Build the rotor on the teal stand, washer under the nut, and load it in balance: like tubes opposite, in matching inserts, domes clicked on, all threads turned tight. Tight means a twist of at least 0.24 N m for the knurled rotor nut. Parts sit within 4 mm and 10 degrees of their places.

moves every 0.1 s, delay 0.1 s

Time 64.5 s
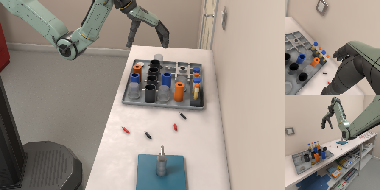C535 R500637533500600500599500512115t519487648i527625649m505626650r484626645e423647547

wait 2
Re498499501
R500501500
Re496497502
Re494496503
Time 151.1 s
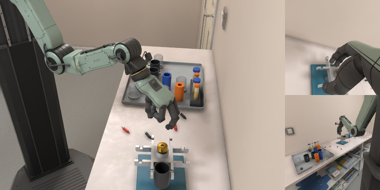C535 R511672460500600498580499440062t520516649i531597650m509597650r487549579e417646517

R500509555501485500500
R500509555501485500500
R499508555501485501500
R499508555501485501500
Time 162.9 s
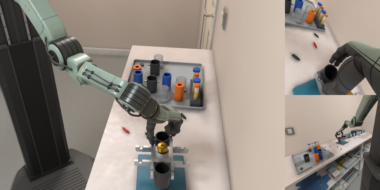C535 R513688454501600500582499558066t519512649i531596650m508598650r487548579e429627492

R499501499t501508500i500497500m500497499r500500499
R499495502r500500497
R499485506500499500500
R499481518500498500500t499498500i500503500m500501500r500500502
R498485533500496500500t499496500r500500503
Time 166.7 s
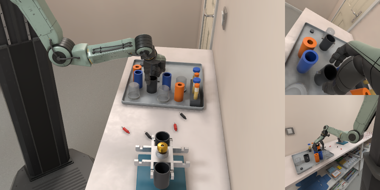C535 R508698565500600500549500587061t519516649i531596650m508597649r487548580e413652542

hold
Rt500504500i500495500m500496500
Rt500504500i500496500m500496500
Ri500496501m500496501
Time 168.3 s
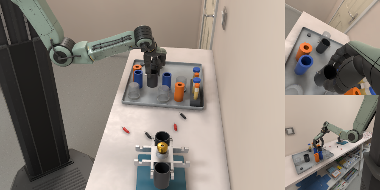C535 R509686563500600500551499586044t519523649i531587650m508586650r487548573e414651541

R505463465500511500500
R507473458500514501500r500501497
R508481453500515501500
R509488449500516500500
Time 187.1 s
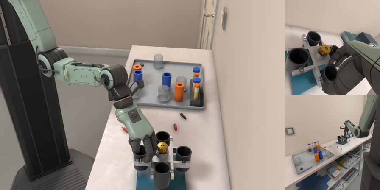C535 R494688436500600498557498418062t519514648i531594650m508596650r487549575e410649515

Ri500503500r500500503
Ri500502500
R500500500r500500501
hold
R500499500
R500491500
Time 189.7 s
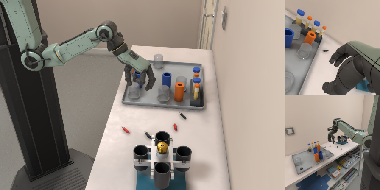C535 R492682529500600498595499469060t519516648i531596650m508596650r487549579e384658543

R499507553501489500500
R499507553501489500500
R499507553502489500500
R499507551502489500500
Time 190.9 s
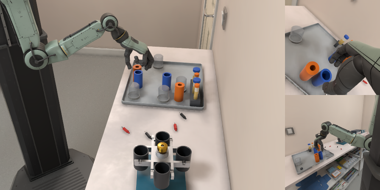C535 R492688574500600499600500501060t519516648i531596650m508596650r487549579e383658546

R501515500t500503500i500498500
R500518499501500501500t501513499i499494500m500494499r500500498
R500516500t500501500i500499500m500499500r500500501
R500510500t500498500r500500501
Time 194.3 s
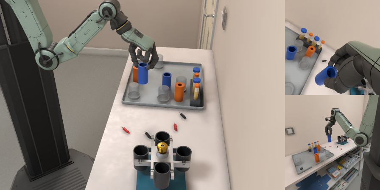C535 R498659524500600501596500471033t520528648i531581650m508580649r487551568e402655539

R507495446499510500500
R508496446499510500500
R508497447499509500500
R507498446499509500500
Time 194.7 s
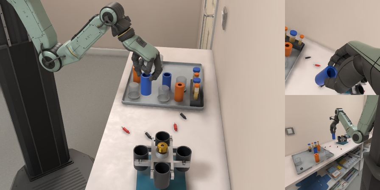C535 R501657500500600501591500458033t520528648i531581650m508580649r487551568e409652531

R507498446499510500500
R507498446499510500500
R507498447499510499500
R507499447499510499500
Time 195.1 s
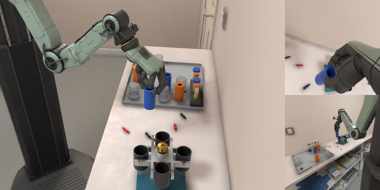C535 R503656477500600501584501445033t520528648i531581650m508580649r487551568e415648522

R508499447499510500500
R508498446499510500500
R508498446499509500500
R507498446499509499500
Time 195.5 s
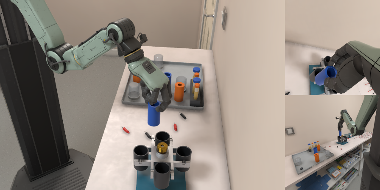C535 R506656453500600501574501433033t520528648i531581650m508580649r487551568e422641510

R507498447499510499500
R507499448499510500500
R508499449498509500500
R507503457498508499500
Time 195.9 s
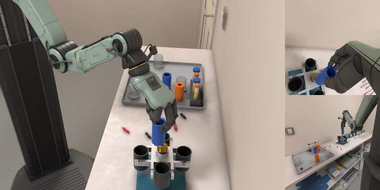C535 R508655432500600502565501424033t520528648i531581650m508580649r487551568e427635501

R505509470499506499500
R503509484
R501504495
hold
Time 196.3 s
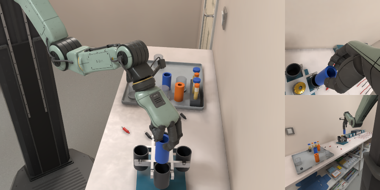C535 R510658417500600501559501419033t520528648i531581650m508580649r487551568e429628494

hold
R501500500499501500500
hold
R500500500500500500500
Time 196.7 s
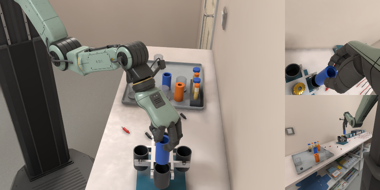C535 R510658418500600500558500419033t520528648i531581650m508580649r487551568e429629495

R500504501
R500512500
R501519500501500499500
R501522499
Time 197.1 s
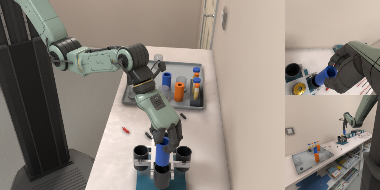C535 R511662418500600500558500419033t520528648i531581650m508580649r487551568e429630495

R500525499
R500528500
R499532501
R498543502
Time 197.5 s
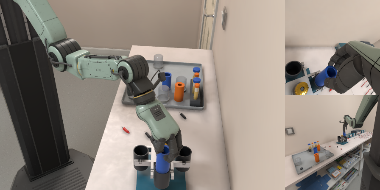C535 R511669417502600500558499419033t520528648i531581649m508580649r487551568e428630496

R499548501i497479493r500501500
R500541501
R499536502
R498533502
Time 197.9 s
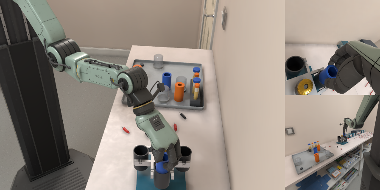C535 R511679417502600500558498419033t518528648i531580649m508580648r487552567e427632497

R498533502
R499534502
R499528502
R499517502
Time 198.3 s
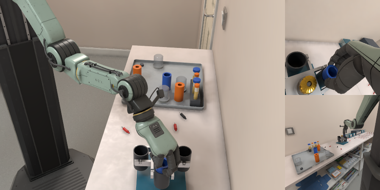C535 R511685417503600499558498419033t518528648i531579649m508579648r487552568e427632497

R498513502
R499513502
hold
hold
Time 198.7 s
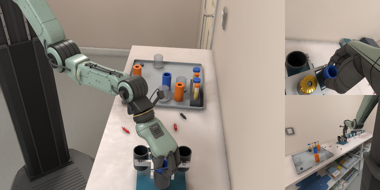C535 R511685417502600500558498419033t518528648i531580649m508579648r487552568e426633497

R499506502t503524494i499489497m500490497
R499500502t500499500i500499500m500499500
R499500502i499500500m500500499
R499500502i499501500m500501500
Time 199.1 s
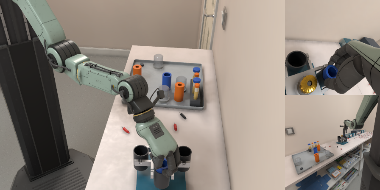C535 R511685417502600500558499419035t519526648i532580649m508580648r487552568e426633498

Rt500501500
Rt500500499i500501500m500501500
Rt500496500i500504500m500504500r500500501
R500499500t500493500i500510500m500510501r500498505
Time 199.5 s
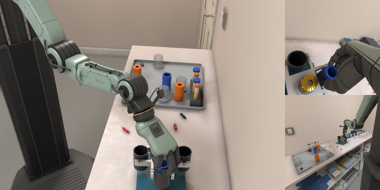C535 R511685418501600501558500419039t518525648i531583649m508583648r487552568e426633498

R500492500i500511500m500512501r500497508
R500485500t501498501i500506501m500507501r500497508
R500483500500500501500i500501500m500501500r500499506
R499486500499500501500t501501500r500500504
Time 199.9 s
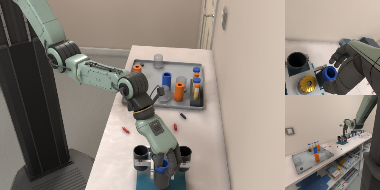C535 R511681418501600501558500419056t518519648i531594650m508594649r487549575e426633498

R500491500i500499500
hold
hold
hold
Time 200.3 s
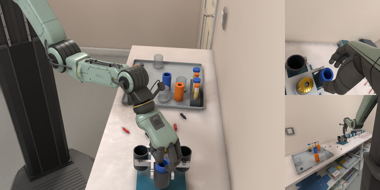C535 R511677418500600500558500419053t519520648i531592650m508592649r487549579e427632498

Rt500503500i500497500m500497500
Rt500507500i500493500m500494500
Rt500510500i500490500m501491500
Rt500511500i500489500m501490500
Rt500510500i500489500m500489500
Rt500508500i500495500m500496500
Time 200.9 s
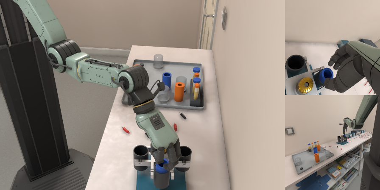C535 R511677418500600500558500419034t519530649i531582650m508583649r487549579e427632498

Rt500503500i500496500m500496500
Rt500503500m500497500
Rt501508498i499494499m500495499r500500499
Rt499500500i500499500m500499500r500500501
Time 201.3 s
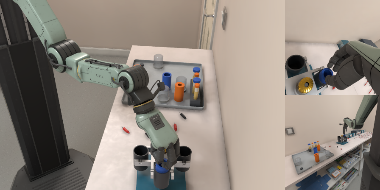C535 R511677418500600500558500419019t520537649i531575650m508575649r487549579e427632498

Rt500504499i499497499m500498499r500499500
Rt499497501i500502500m500500501r500500501
hold
Rt500498501m500501501
hold
R499503499
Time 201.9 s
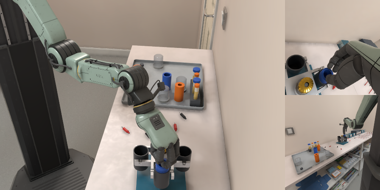C535 R511677418500600500558500419017t519538649i531574650m508574650r487549580e427632498

R499508499
R499511500501500501500
R500512500
R499516500
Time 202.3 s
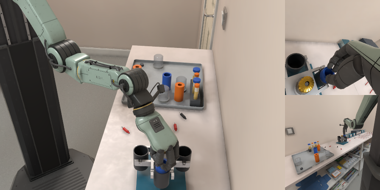C535 R511680417500600500558500419017t519538649i531574649m508574649r487549580e427632497

R499521501i500501501
R499526501
R499531500m500502501
R499533501
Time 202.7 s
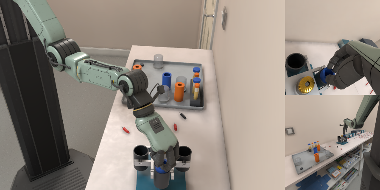C535 R511681417501600499558499419016t519537649i530572649m508572649r487549580e427632497

R498537501i501504502m500503502
R498534501i501505502m500504502
R498526501t502503499
R498515501i502506502m500504502
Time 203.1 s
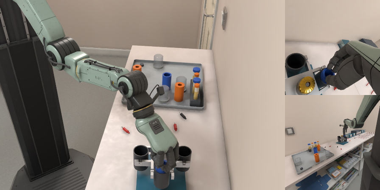C535 R511681417502600499558498419016t519537649i530572649m508573649r487549580e427632497

R498501501t502503500m500504502
R499490502t502503500i501506502m500504502
R500483501t501501500m500501500
R500483501t499499500i499499499m500498499
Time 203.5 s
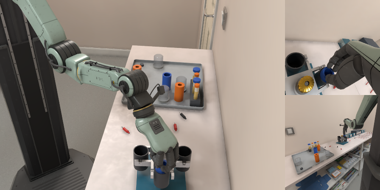C535 R510680417500600501558501419018t520539648i532577651m508577651r487549580e427633497

R499492501i499497499
hold
hold
hold
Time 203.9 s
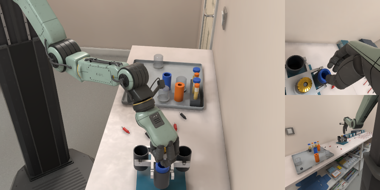C535 R510675418500600501558501419017t520539648i531575650m508575650r487549580e427632497

Ri500499500
hold
hold
hold
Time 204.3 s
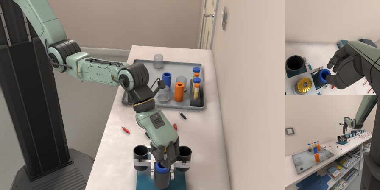C535 R510675418500600501558501419017t519538648i531574650m508575650r487549580e427632497

R501491504t500497501i500502500m500502500
R501483510t500494501i500506500m500505500
R502486523t500491500i500509500m500508500
R503494537t500490500i500510500m500510500
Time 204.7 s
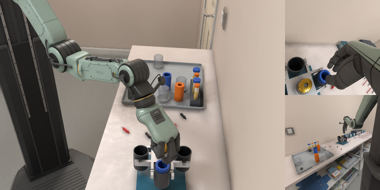C535 R511671420500600500558500419025t519534649i531578650m508578650r487549580e427633500

R504501547t500489500i500511500m500511500
R505505550500500500500t500489500i500510500m500510500
R505508551
R505508551
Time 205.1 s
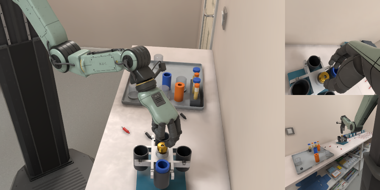C535 R513671438500600500558500419048t519523649i531590650m508590650r487549580e425639509

R504507551
R504507551
R505507551
R505507551
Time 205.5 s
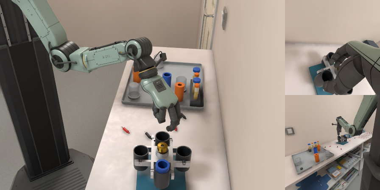C535 R515674461500600500558500419055t519519649i531593650m508593650r487549580e421645521

R505507551
R505506551500500500500
R505507551
R505506551
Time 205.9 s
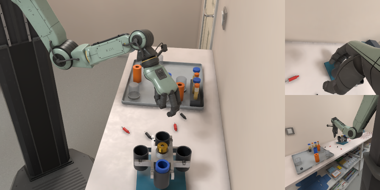C535 R517677483500600500558500419055t519519649i531593650m508593650r487549580e419648531

R504507551
R505507551
R505507551
R505507551
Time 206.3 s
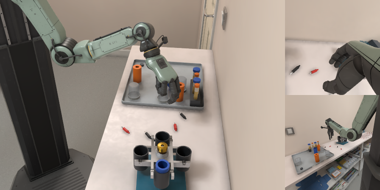C535 R520680506500600499558499419055t519519649i531593650m508593650r487549580e417650539

R505507551
R505506551
R505506551
R505506551
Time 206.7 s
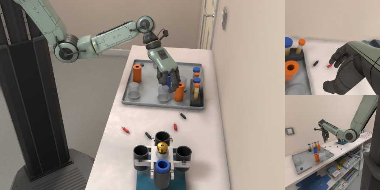C535 R522683529500600499558499418055t519519649i531593650m508593650r487549580e418650546

R505506551
R504506550
R504506549
R504506546
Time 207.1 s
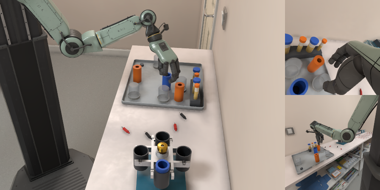C535 R525686554500600499558499419055t519519649i531593650m508593650r487549580e423647557

R503505536
R503503525
R502501513
hold
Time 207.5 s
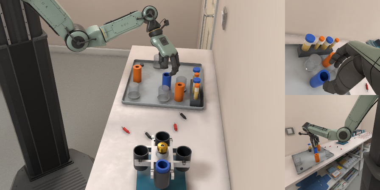C535 R526688568500600499558499419055t519519649i531593650m508593650r487549580e425644562

hold
R499500499
hold
hold
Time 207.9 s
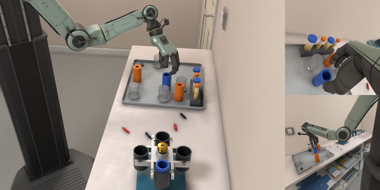C535 R526688569500600500558500419055t519519649i531593650m508593650r487549580e425644562

R499508500
R499515499500499500500
R499519499
R500517500
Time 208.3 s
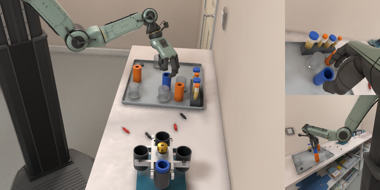C535 R526693569500600500559500419055t519519649i531593650m508593650r487549580e424645561

R499510500
R500503500
hold
hold
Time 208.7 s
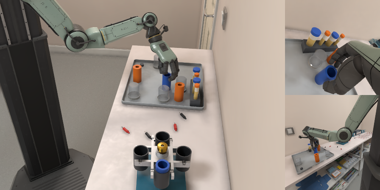C535 R526696569500600500559500419055t519519649i531593650m508593650r487549580e424645561

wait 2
Rt500506500i500496500m500496500
Rt500508500i500494500m500494500
Ri500494500
Rt500505500i500494500m500494500
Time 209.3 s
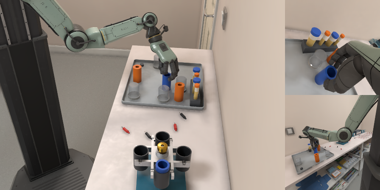C535 R526696569500600500559500419044t519525649i531588650m508588650r487549580e424645561

Rt500504500i500493500m500494500
Rt500504500i500493500m500494500
Rt501508498i500495498m500496498
Rt503527492i499488496m500489495r500500497
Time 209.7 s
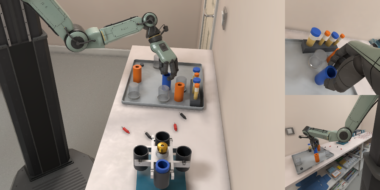C535 R526696569500600500559500419037t519527649i531582650m508583650r487549580e424645561

Rt505543484i498481494m499482492r500500496
Rt505546481i497477493m499479491
R500493500t505545481i496476492m499478491r500500497
R500483500i496475492m499477491r500500497
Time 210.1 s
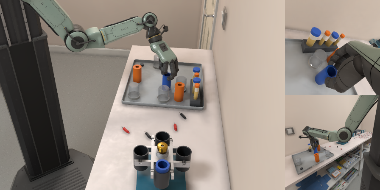C535 R526696569500600500559500419033t519531648i532583650m508583649r487549576e424645561

R500470497r500500497
R499460492r500500497
R498457483r500501497
R497461472
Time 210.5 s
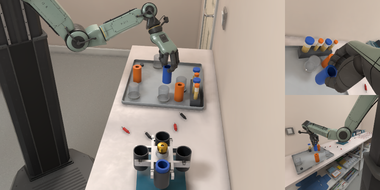C535 R526682566500600500559500419033t519531648i532583650m506583649r487549572e425645561

R496469462500499500500m501478491r500501497
R495478455
R495486452
R494492450499499501500r500501498
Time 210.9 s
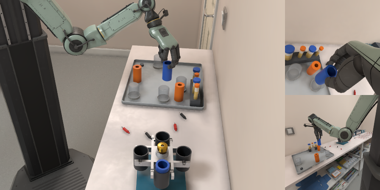C535 R524669546501600500560500420033t519531648i532582650m508583649r487550569e424646553

R495494450
R495494450500499500500
R494494449
R494494449499499500500
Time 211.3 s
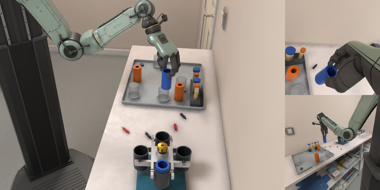C535 R521667527500600500561500421033t519531648i532582650m508583649r487551567e423648546

R495494450
R495494450500499500500
R495494450500499500500
R495493450t507544481r500501500
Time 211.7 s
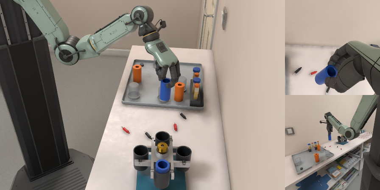C535 R518664501500600500563501422033t519531648i532582650m508583649r487551567e422648536

R495493450499499499500
R494494449
R494494449500499500500
R494494450
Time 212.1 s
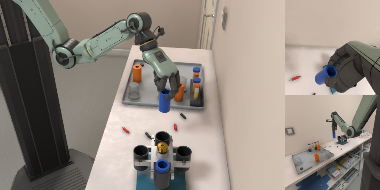C535 R516661479500600501564500423033t519531648i532583650m508583649r487552567e423646526

R495494451499499500500
R495494452
R495494459
R496496469
